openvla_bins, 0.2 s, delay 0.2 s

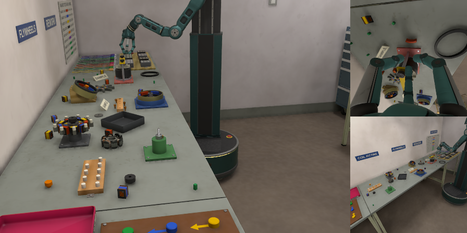R -341 -455 2365, -14 97 18, 91 20 -37, 24, tips 0 -21 152, 18 10 153, -18 10 152. Base. Camera 1321, -2 -94 -34

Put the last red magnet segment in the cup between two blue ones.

125 136 129 128 127 126 42 128 128 128 128 128 128 128 128 128 128 128 128
